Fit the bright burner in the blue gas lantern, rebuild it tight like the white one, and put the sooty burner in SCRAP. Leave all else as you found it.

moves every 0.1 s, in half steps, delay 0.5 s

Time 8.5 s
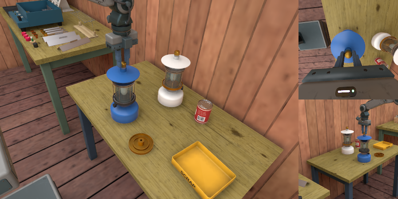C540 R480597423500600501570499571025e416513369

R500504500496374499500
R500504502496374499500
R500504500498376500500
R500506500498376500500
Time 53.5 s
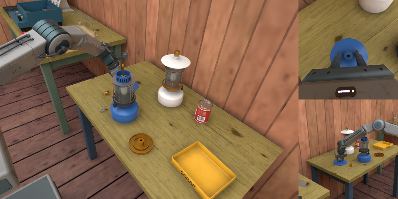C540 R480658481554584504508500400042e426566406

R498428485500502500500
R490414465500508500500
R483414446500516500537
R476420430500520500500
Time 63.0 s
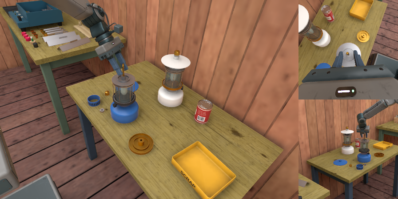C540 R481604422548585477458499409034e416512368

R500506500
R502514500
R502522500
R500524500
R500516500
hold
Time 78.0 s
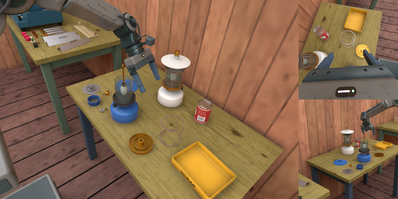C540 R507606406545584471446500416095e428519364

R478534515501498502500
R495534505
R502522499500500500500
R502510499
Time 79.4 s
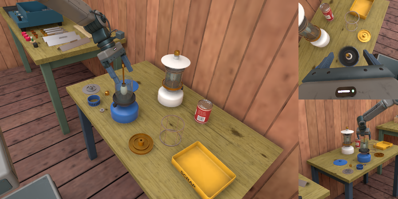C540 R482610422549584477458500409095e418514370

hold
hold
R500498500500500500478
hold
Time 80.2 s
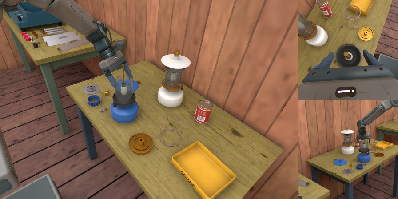C540 R483619422549584477458500409095e421518372

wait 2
R500488500
R500472500
R500444500
R500420500
R500400500
R500392500
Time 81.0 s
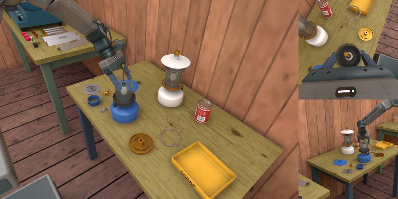C540 R482619422549584477458500409077e421518372

R500388500
R500388500
R502394500
R503404503
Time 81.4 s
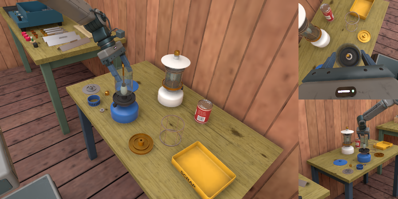C540 R482606422548584477458500409077e418514369

R512426517
R522450535
R536486554500498500500
R543514565
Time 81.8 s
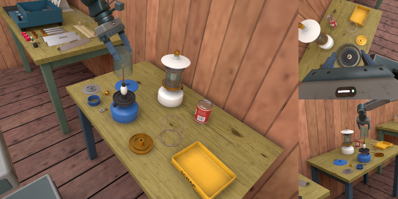C540 R482583422548585477458500409077e412508364

R542550564500496498500
R533578556
R525594541500496498500
R519602532
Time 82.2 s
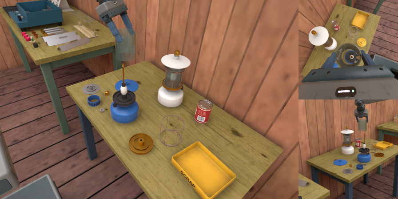C540 R485569427548585477458500409077e412508365

R514606526500498500500e530548528
R512606526500496500500
R514604526
R512604526500498500500
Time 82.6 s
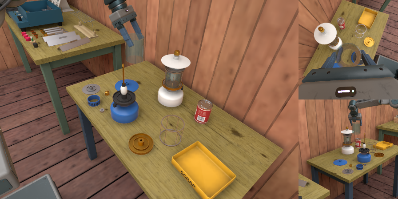C540 R493579439549585478459500409077e420520376

R512604526500498500500
R512604526500496500500
R512600526
R511598523
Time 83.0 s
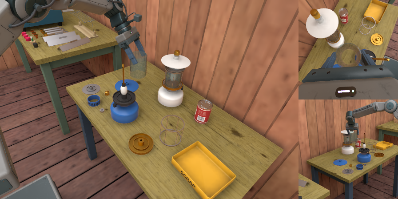C540 R497601445549584479461500408077e426530383

R507582514500498500500
R504560507
R501536502
R500522500
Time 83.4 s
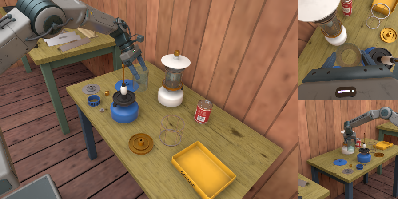C540 R500626451550585480463500407077e430543390

R498508500
hold
hold
hold
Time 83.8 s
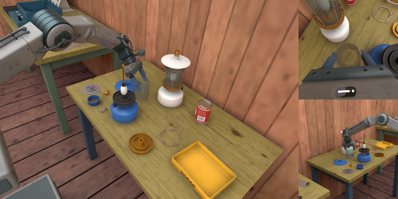C540 R502642454550585480464500407077e433556396

R500502498500500500518
hold
hold
hold
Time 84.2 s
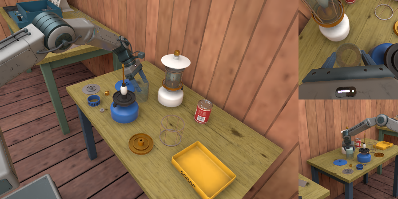C540 R501644454550585481464500407077e433557396

R500498500
R500488500
R498472500
R493446496
R484426490e493446478
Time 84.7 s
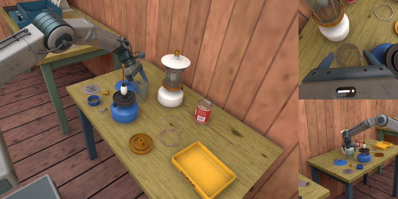C540 R501644454550585481464500407095e433557396

R462418478500502500500
R439426464500504500460
R420438457500504500460
R413448451500506500460
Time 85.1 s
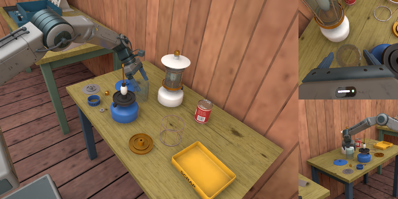C540 R501642454550585481464500407095e433556396

R409454450500506502477
R411454451500506502500
R424460450
R445468449500504502500
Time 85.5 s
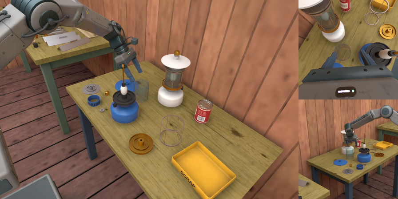C540 R494626450550584480463500407077e429540390

R484484449500504502500
R522498448
R553512454
R566518461e535510484
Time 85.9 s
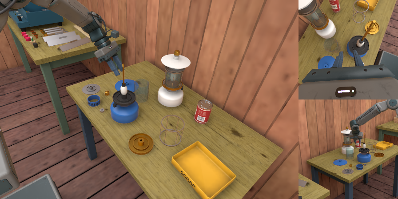C540 R473615438549584479460500408032e418522381

R554518473
R535512482
R516502494
hold
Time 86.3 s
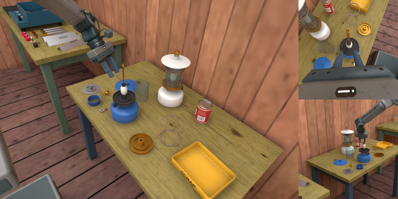C540 R472612428549584478458500409032e414514374

hold
hold
hold
R500508500
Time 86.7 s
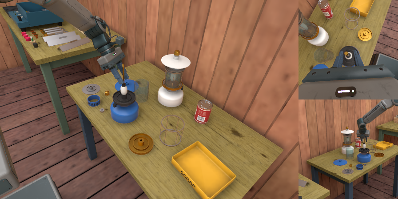C540 R482615422548585477458500409032e419516371

R500514500
R502522500
R502522500
R500514500
R500504500
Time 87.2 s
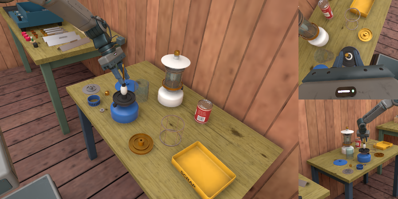C540 R482615422548585477458500409032e420516371

hold
R500500500500500500480
R500500500
hold
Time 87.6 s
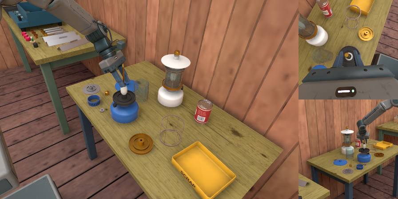C540 R483619422548585477458500409032e421518373

hold
hold
R500500500500500500496
hold
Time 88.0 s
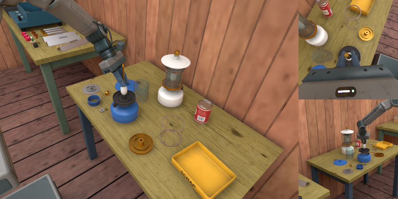C540 R483619422548584477458500409015e421518373

hold
R500488500
R500470500
R500442500
R500418500
R500398500
R500392500
R500404500
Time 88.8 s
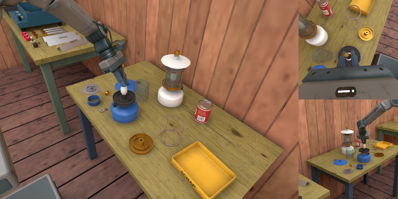C540 R483619422548584477458500409015e421518373

R500426502
R492460508500502500500
R483496516
R473536526498504500500
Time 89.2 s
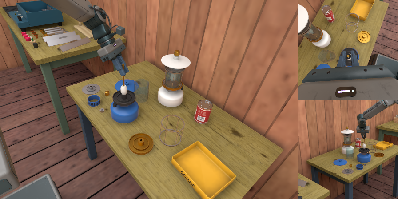C540 R483603422549584478458500409015e416512368

R467566533498504500500
R464588534500504500500
R463598534502506500500
R465604530500506500500e521542549
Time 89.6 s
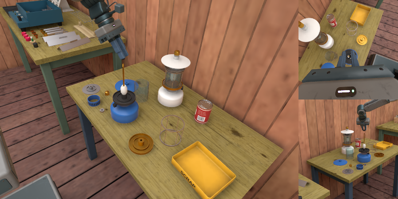C540 R482587423548585478458500409015e412508365

R468608527500504500500e523548549
R473610524500504500500
R474608522500506500500
R476608523500506500500
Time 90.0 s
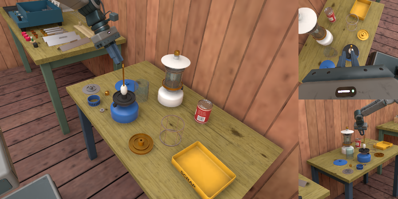C540 R475599429548584475455499411015e413512372

R476608521502504500500
R482610516502504500500
R486606513
R492590506
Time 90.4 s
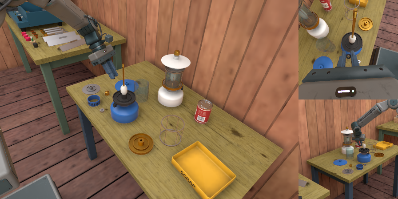C540 R469622435547584474452499412015e418522382

R496568501
R500542500
R500526500
R500510500
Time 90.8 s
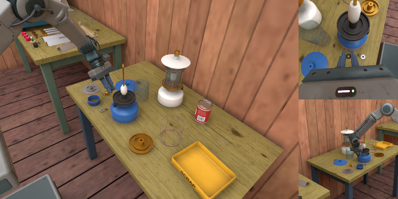C540 R464645440545585472448500415015e420536394

hold
R500502500
hold
R500502500500500500517
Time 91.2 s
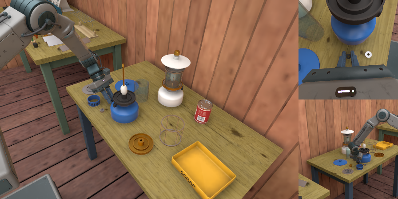C540 R463660440545585472448500415015e421545400

hold
hold
hold
R500496500
R500488500
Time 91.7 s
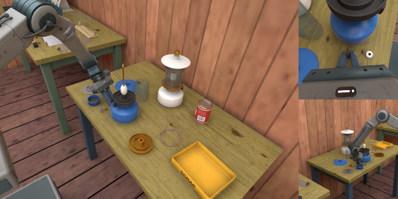C540 R463661440545585472448500415015e421546400

R500472498
R503448495500498500500
R509424490500498500505e499448465
R515406483500496500500e498436452
R519398476500494500500e493430447
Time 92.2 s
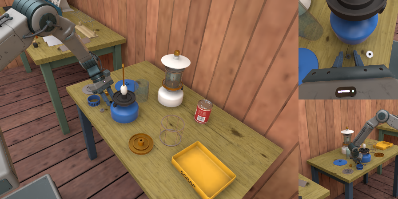C540 R463662440545585472448500415032e421546400

R521394474500492500500e488430443
R526396470498490500500e488434441
R532404463498492500500
R538416456500494500500
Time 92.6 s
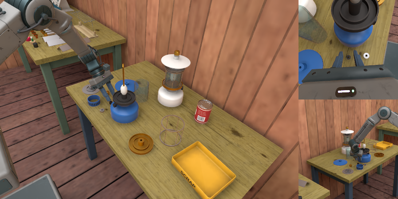C540 R464651440546585473449500414037e421539396

R549446453500496500500
R556474457500496500500
R547496469
R532504481
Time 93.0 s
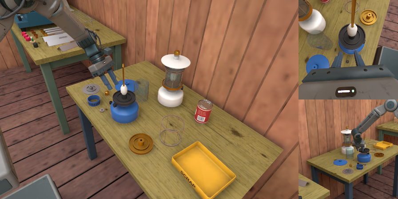C540 R468629434548584475454500411037e419525384

R517504492
R507502498
hold
hold
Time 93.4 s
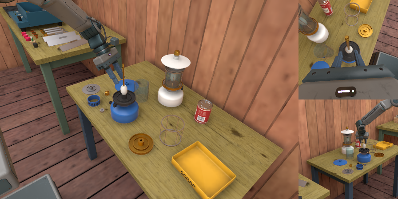C540 R478617425549584477458500409037e419517374

hold
R500514500
R500528500
R500544502
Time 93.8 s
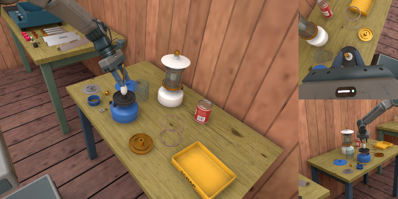C540 R483618422549584477458500409037e420517372

R500548502
R500536500
R500516498
R500504500
hold
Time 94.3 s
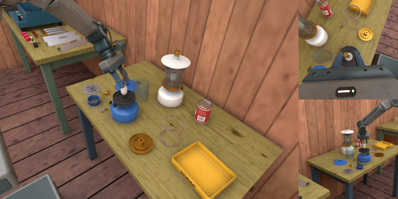C540 R483620422549584477458500409037e421518374

R500500500
R500498498500500500497
R500500500500500500496
R500500500
